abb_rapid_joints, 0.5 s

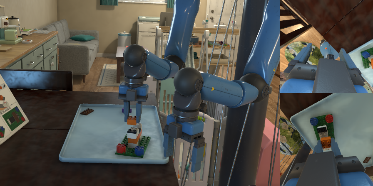R joints -20 13 101 0 -113 -20, 477 -76 113, 0 -1 -100, 64 -77 0, 30. L joints 0 17 91 0 -109 0, 536 218 100, 0 0 -100, 0 -100 0, 94. Torso joints 843. Base. Camera 1182 784 547, -62 -73 -29, -77 64 4
T_ROB_R: MoveAbsJ [-19.5,12.5,100.5,-0.3,-113.4,-20.4], vmax, fine, tool0;
T_ROB_R: g_MoveTo 30.5;
T_ROB_L: MoveAbsJ [0.2,17.3,91.4,0.0,-108.7,-0.2], vmax, fine, tool0;
T_ROB_L: g_MoveTo 94.0;
Set_torso [843.0];
Set_base [0.0,0.0,0.0];

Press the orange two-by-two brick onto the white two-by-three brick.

T_ROB_R: MoveAbsJ [-20.9,13.4,97.1,0.1,-110.6,-18.7], vmax, fine, tool0;
T_ROB_R: g_MoveTo 18.1;
T_ROB_L: MoveAbsJ [0.3,17.3,91.3,0.1,-108.7,-0.2], vmax, fine, tool0;
Set_base [0.2,0.1,0.0];
